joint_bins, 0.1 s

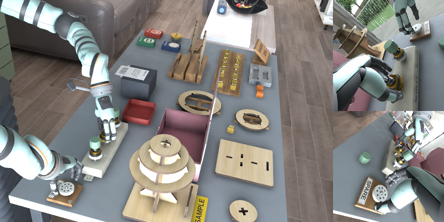R joints 103 76 -137 112 -14 8 94, 424 -270 44, 0 0 -100, 54 84 0, 51, tips 12 8 104, 20 71 106, 5 71 105. L joints 70 21 -64 81 78 -65 29, 502 -88 68, 0 0 -100, -51 86 0, 50, tips 13 -8 104, 20 -70 105, 5 -70 105. Torso joints 290. Camera 604 -873 732, 7 81 -58, 99 -2 10

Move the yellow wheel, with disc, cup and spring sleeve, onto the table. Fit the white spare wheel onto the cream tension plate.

124 127 131 127 128 127 127 140 128 128 128 128 127 128 128 127 128 127 127 128 127 127 129 127 127 128 127 128 128 130 128 128 129 128 128
